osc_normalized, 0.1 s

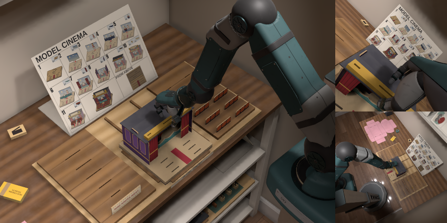R 90 -521 158, -1 -4 -100, 5 -100 4, 24, tips 15 17 124, 15 71 124, 6 43 67. Base. Camera 828 322 1380, -45 -52 -73, -75 66 0

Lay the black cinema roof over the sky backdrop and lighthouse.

[0.000, 0.000, 0.024, 0.000, 0.000, 0.000, 0.61, 0.000, 0.007, 0.000, 0.001, -0.023, 0.005, 0.000, 0.001, 0.010, 0.000, 0.000, 0.000]
